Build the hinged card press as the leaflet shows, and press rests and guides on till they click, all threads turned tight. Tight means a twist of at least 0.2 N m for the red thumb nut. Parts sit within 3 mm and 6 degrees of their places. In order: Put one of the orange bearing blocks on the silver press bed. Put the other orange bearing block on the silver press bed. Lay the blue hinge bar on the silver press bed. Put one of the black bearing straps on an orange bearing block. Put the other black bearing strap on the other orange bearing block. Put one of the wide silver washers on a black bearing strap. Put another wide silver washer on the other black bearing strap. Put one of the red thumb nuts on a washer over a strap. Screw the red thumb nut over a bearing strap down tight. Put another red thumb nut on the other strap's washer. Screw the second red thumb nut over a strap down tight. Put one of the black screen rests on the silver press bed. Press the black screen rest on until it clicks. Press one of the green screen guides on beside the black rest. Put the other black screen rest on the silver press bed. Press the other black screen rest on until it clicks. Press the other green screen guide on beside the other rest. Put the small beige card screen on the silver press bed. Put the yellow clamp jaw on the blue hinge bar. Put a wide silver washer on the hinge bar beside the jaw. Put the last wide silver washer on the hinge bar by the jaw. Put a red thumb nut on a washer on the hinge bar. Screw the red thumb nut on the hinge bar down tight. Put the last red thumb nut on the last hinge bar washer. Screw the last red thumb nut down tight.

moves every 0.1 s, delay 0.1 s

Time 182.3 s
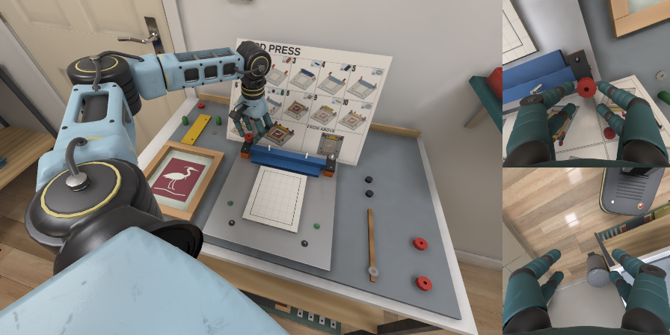C550 R608595221500600500423500564070t519457631i519543631m481543631r481457631e595551146 L501615382500600500414500551032t518524631i519476631m481476631r481524631e437554341 E547550

L488500501500426500500e492499497
L491499500500445500500
hold
L497499499500487500500
L499499499
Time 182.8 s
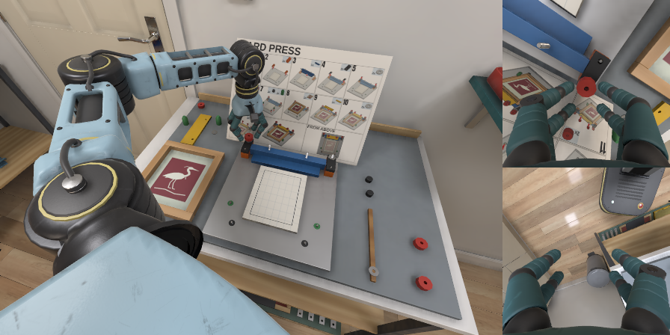C550 R608595221500600500423500564070t519457631i519543631m481543631r481457631e596551146 L497615383500600500403500476032t518524631i519476631m481476631r481524631e434553340 E547550

hold
hold
L500500499500503500500t500494500i500506500m500505500r500495500
L501500499500508500500t500496499i500505499m500504499r500496499
L503500499500521500500t500486495i500521493m500521493r500479493
L505499500500535500500t500499500i500502500m500504500r500496500
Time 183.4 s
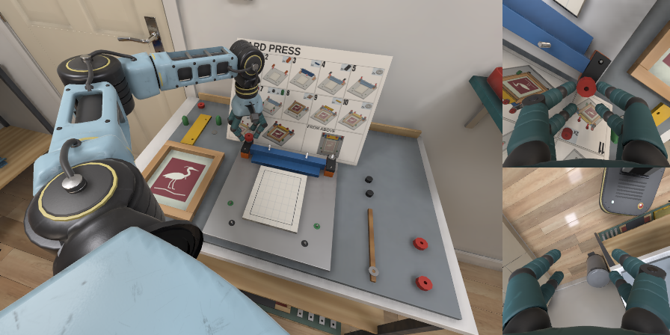C550 R608595221500600500423500564070t519457631i519543631m481543631r481457631e596551146 L497615383500600500403500476025t518521631i519479631m481479631r481521631e434553340 E547550

L508499499500552500500t500501501i500498501m500501502r500499502
L510499497500564500500t500502501m500498503r500502503
L510500495500572500500t500488495i500518493m500514494r500486494
L510500493500576500500t500474488i500537480m500533480r500467480
L509499491500577500500t500467480i500547465m500540466r500459466e503498502
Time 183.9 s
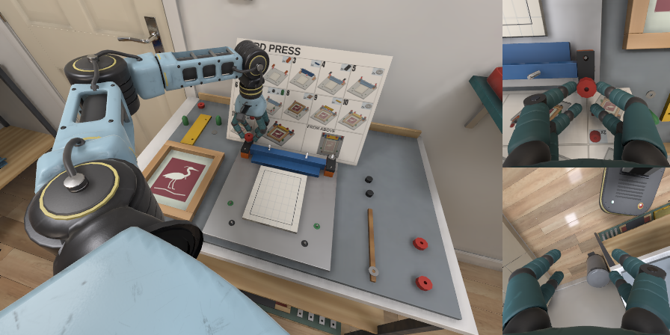C550 R608595221500600500423500564070t519457631i519543631m481543631r481457631e596551146 L501615382500600500414500551020t519518630i519482630m481493628r481507628e437553341 E547550

L507499489500578500500t500469482i500545466m500533472r500467472e501497501
L505499487500578500500t500469482i500545466m500533472
L502498487500578500500r500467473
L499498486500578500500
L497499487500578500500
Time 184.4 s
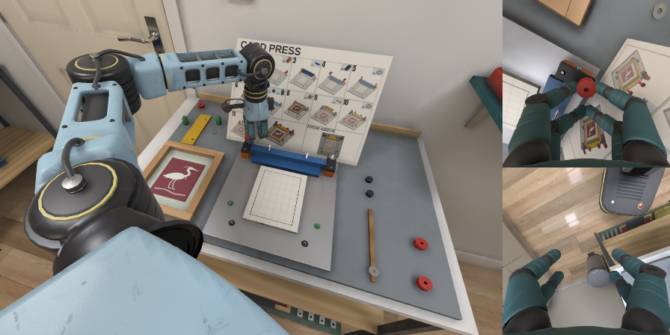C550 R608595221500600500423500564070t519457631i519543631m481543631r481457631e596551146 L503615378500600500492500600018t519517629i519483630m481495626r481505626e437553341 E547550

L494499488500577500500
L492499489500577500500
L490498491500577500500
L489498493500578500500
L488499495500578500500
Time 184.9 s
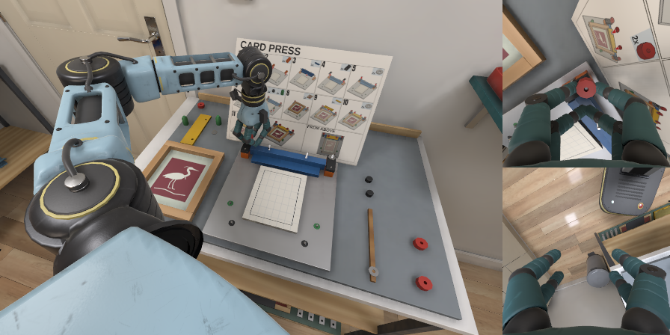C550 R608595221500600500423500564070t519457631i519543631m481543631r481457631e595551146 L501615374500600500582500557018t519517629i519483630m481495627r481504626e433553339 E547550

L487499498500578500500
L487499501500578500500
L488499503500576500500
L490499504500568500500
L492498505500558500500
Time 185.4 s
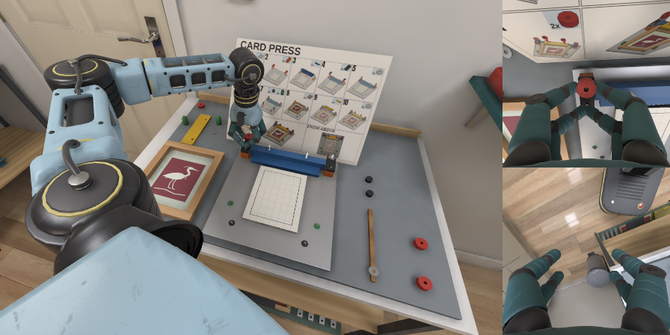C550 R608595221500600500423500564070t519457631i519543631m481543631r481457631e596551146 L496615374500600500590500456018t519517629i519483630m481495627r481504626e429553337 E547550

L494498505500550500500
L495499505500546500500e499497501
L496499505500545499500e501497502
L497499506500545499500e502498502
L498498506500544500500e503499503
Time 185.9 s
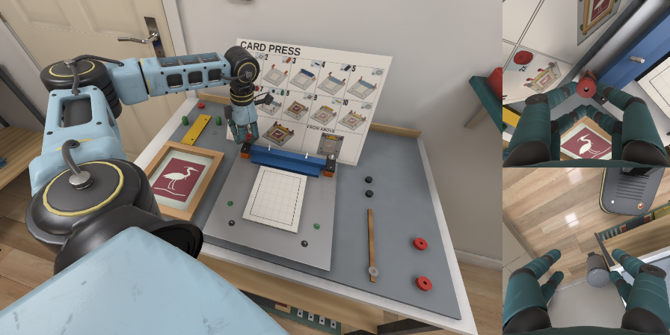C550 R608595221500600500423500564070t519457631i519543631m481543631r481457631e595551146 L494615376500600500538500408018t519517629i519483630m481495627r481504626e429553337 E547550

L499498506500544500500e504500503
L499499506500544500500e504500502
L500499506500544500500t500470483i500546465e505500503
L501499506500544500500e505500503
L502499506500544500500e506500503
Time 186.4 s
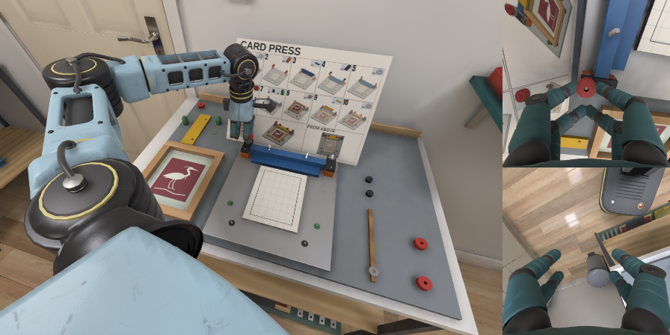C550 R608595221500600500423500564070t519457631i519543631m481543631r481457631e596551146 L494615379500600500479500402018t519517629i519483630m481495627r481504626e430553337 E547550

L503499506500545500500e507500504
L503499505500542500500e507500504
L503499503500531500500e505499503
L501498501500518500500
hold
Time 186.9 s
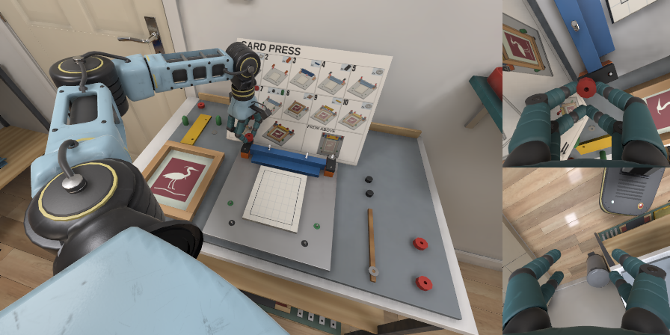C550 R608595221500600500423500564070t519457631i519543631m481543631r481457631e596551146 L495615381500600500430500429018t519517629i519483630m481495627r481504626e432552339 E547550

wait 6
L499498499
hold
hold
L498498499500497500500t500484493i500527486m500519488r500481488
L498498498500492500500t499500500i500501500m500501500r500501500
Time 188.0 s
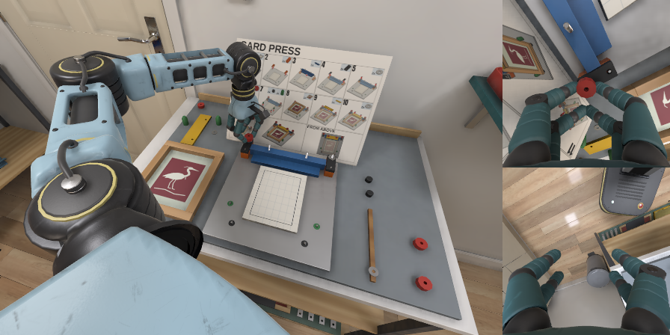C550 R608595221500600500423500564070t519457631i519543631m481543631r481457631e595551146 L495615381500600500425500433018t519517629i519483630m481495627r481505626e432552339 E547550

L496498496500479500500t500502500i500498500m500498500r500502500
L495498494500465500500t500504500i500496500m500496500r500504500
L495499492500450500500t500504500i500497500m500496500r500503500
L496499490500440500500t500502500
L497499489500434500500t500499500i500499500
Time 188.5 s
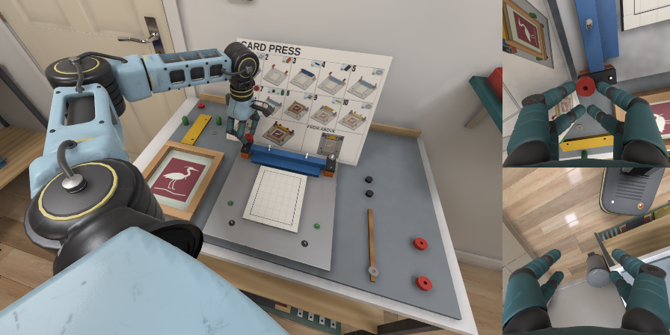C550 R608595221500600500423500564070t519457631i519543631m481543631r481457631e596551146 L494615380500600500465500406028t519522630i519478631m481490627r481509627e430553338 E547550

L499499488500431499500
L501499488500429499500t500500501m500493501r500508501
L503499489500429499500t500502501i500499500m500490503r500511503
L505499489500429500500m500489503r500511503
L507499491500429500500t500502500i500499500m500492502r500508502
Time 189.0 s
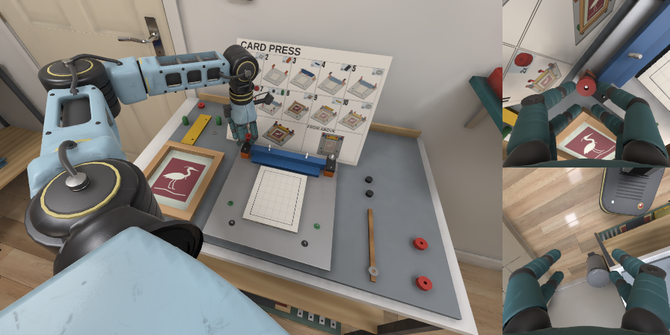C550 R608595221500600500423500564070t519457631i519543631m481543631r481457631e596551146 L494615376500600500548500412028t519522631i519477631m481483629r481517629e428553337 E547550

L509499492500429500500m500495501r500505501
L509500494500432500500t500501500m500497501r500503501
L507500496500450500500
hold
Lm500499500
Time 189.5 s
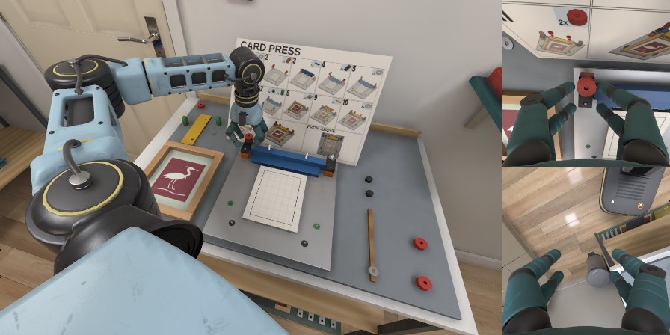C550 R608595221500600500423500564070t519457631i519543631m481543631r481457631e596551146 L497615373500600500598500479031t519524631i519476631m481477631r481524631e430553338 E547550

hold
L499499499
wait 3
L500500499
hold
hold
L499500500500503500500t500489500i500511500m500511500r500489500
L498500500500508500500t500493498i500512496m500513496r500487496
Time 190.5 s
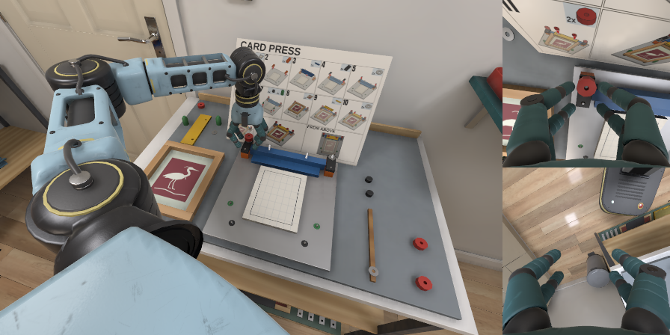C550 R608595221500600500423500564070t519457631i519543631m481543631r481457631e596551146 L498615373500600500599500484030t519523631i519477631m481476631r481524631e430553338 E547550

L496500500500521500500t500498500i500503500m500503500r500496500
L494500501500533499500t500502500i500499500m500504501r500496501
L493500502500541499500m500501502
L493500503500543500500t500499500i500502499m500502500r500498500
L494499504500543500500t500484494i500524490m500520490r500480490
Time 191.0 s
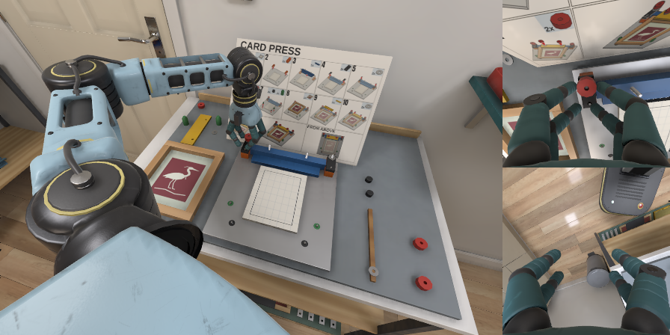C550 R608595221500600500423500564070t519457631i519543631m481543631r481457631e596551146 L496615374500600500587500451025t519521631i519479631m481486631r481514631e429553337 E547550

L495499504500542500500t500472487i500540477m500536476r500464476
L495499504500542500500t500467481i500546466m500539467r500461466
L496499505500542500500m500534472r500466471
L497499505500542500500m500534472
L497499505500541500500
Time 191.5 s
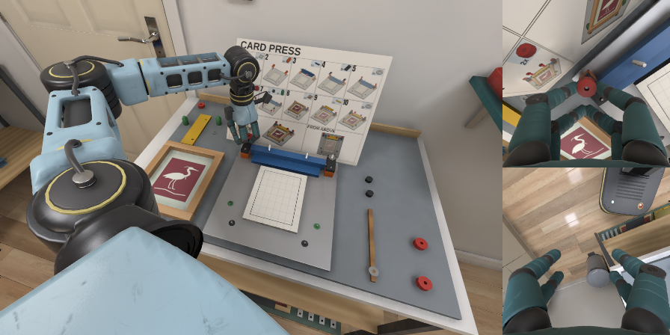C550 R608595221500600500423500564070t519457631i519543631m481543631r481457631e596551146 L494615376500600500547500412017t519517630i519483630m481495627r481504627e429553337 E547550

L498499506500541499500
L499499506500542499500
L500498506500542500500
L500498506501542500500
L501499506500542500500
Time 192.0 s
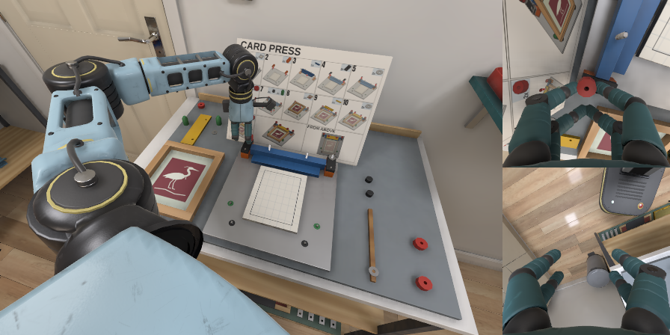C550 R608595221500600500423500564070t519457631i519543631m481543631r481457631e596551146 L494615379500600500487500401017t519517630i519483630m481495627r481504627e430554337 E547550

L502499505500542500500
L503499505500542500500
L503499504500541500500
L503499504500538500500
L503499503500533500500e504498503
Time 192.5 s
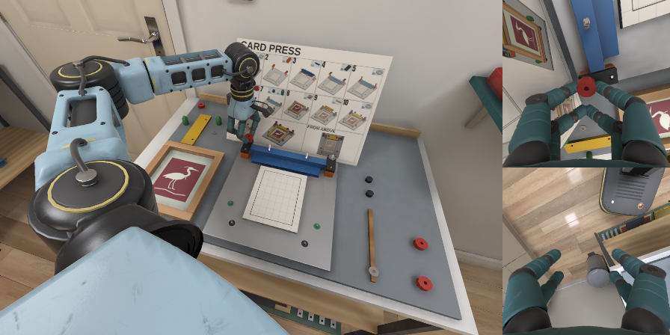C550 R608595221500600500423500564070t519457631i519543631m481543631r481457631e596551146 L495615381500600500441500419017t520517630i519483630m481495627r481504627e431554338 E547550

Re500499501 L504498500501528500500e505491503
L503498499501520500500e504490503
Re500499501 L499499499500498500500e501501500
hold
hold
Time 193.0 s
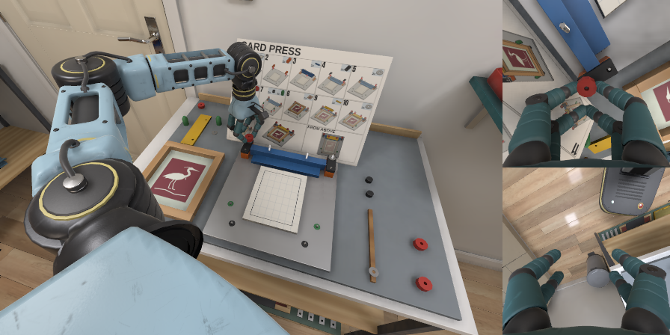C550 R608595221500600500423500564070t519457631i519543631m481543631r481457631e596551146 L496615382500600500423500436017t520517630i519483630m481495627r481504627e432553339 E547550

hold
L500499499500500500500t498469482i501545465
Lt499473486i501541473m500530477r500470477
L500497499t500488495i501519492m500514492r500486492
L499495499t501501500i500499500m500499500r500501500
L500491499t500503500i500497500m500497500r500503500
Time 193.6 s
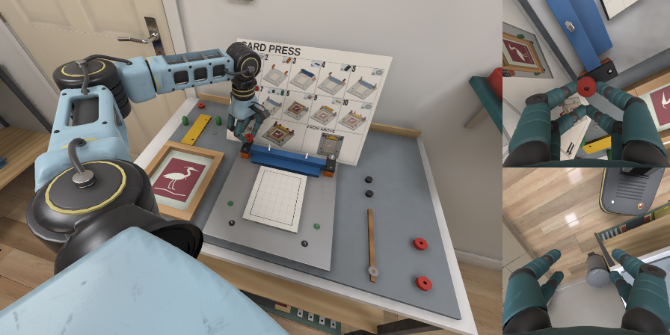C550 R608595221500600500423500564070t519457631i519543631m481543631r481457631e596551146 L495615382500600500427500432018t520518630i519483630m481495627r481505627e432554339 E547550

L501487498500500500500t500504500i500496500m500496500r500504500
L509481491500496500500t499508500i500492500m500486502r500514502
L519478481500492500500t499508501m500485503r500516503
L533480470500487500500t499503501i500495500m500486503r500514503
L545485460500483500500m500491502r500509502
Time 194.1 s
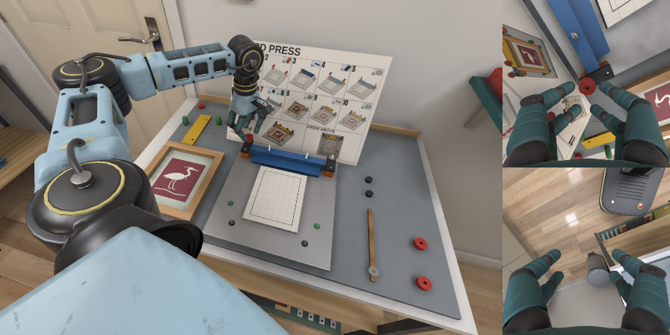C550 R608595221500600500423500564070t519457631i519543631m481543631r481457631e596551146 L497610380500600500429500430035t519526630i519475631m481483629r481517629e433553339 E547550

L552491454500480500500r500505501
L555496451500478500500r500503500
L556498450500477499500m500498500r500502500
L556499450500477499500e544501512
L556499450499477499500e548499510
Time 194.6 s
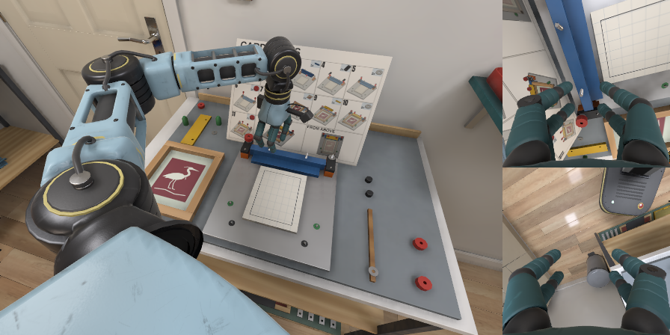C550 R608595221500600500423500564070t519457631i519543631m481543631r481457631e595551146 L517606363499600501449500414036t519526631i519473631m481474631r481526631e443554343 E547550

L556499450499477499500
L556499449499477499500
L556500449500478499500
L556500449500478499500
L556500450500477499500
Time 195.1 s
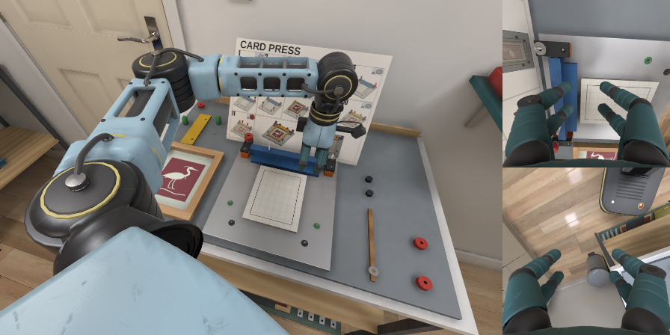C550 R608595221500600500423500564070t519457631i519543631m481543631r481457631e595551146 L539606344499600500478500402036t519526631i519473631m481473631r481526631e463554346 E547550

L556499450500477499500
L555499450500477499500
L555499450500477499500
L555500450500477499500
L556500450500477499500
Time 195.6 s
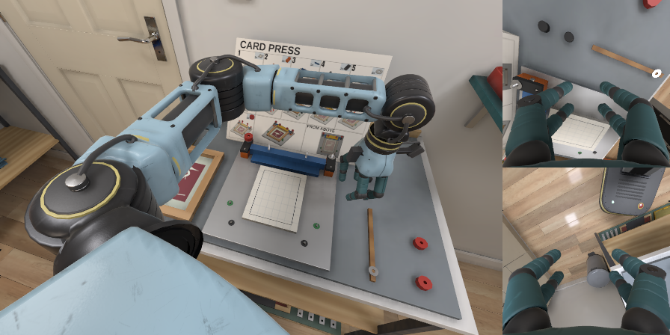C550 R608595221500600500423500564070t519457631i519543631m481543631r481457631e595551146 L564606322499600500512500401036t519526631i519473631m481473631r481526631e493555340 E547550

L556500451500478499500
L555505451500478499500
L553511453500478499500
L544522461500482499500
L532531471500486498500
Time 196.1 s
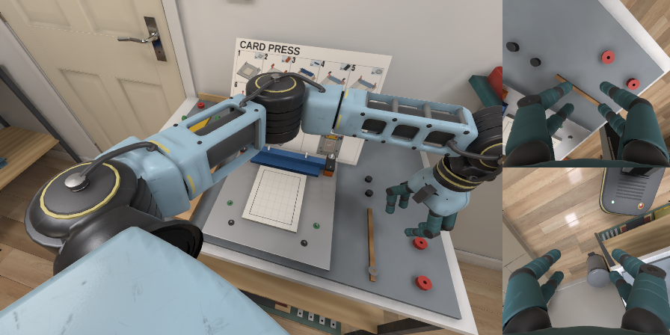C550 R608595221500600500423500564070t519457631i519543631m481543631r481457631e595551146 L584607305499600500538500408036t519526631i519473631m481473631r481526631e511555327 E547550

L519533483
L508528493
L502520498
L500513500
L499508500
